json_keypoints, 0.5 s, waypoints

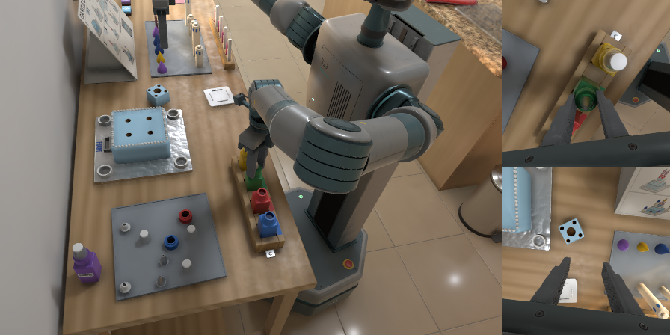R 458 -498 1068, 0 0 -100, -26 -96 0, 56. L 381 51 962, 0 1 -100, -89 -45 0, 36. Base. Camera 768 632 1767, -35 -55 -75, -89 45 9
{"right": {"points": [457.3, -497.6, 1187.5, 467.8, -461.0, 1067.5, 447.7, -534.4, 1067.5]}, "left": {"points": [380.9, 49.8, 1081.9, 355.8, 38.0, 961.9, 405.8, 63.0, 962.0]}, "base": [0.0, 0.0, 0.000]}

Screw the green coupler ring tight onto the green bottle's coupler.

{"right": {"points": [457.2, -497.8, 1187.4, 467.7, -461.3, 1067.4, 447.6, -534.7, 1067.5]}, "left": {"points": [381.1, 50.0, 1081.2, 364.4, 65.6, 961.2, 397.4, 33.6, 961.2]}, "base": [0.0, -0.1, 0.000]}
